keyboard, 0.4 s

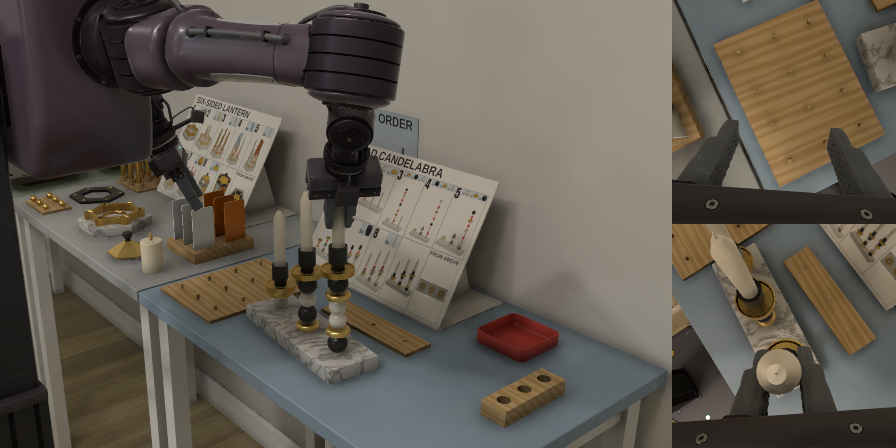R 4 440 1237, -8 88 47, 98 0 17, 20. L -284 511 1566, 44 90 7, 16 0 -99, 70. Base. Camera 709, 0 34 94, 100 0 0

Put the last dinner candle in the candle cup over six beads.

R> f12 x6
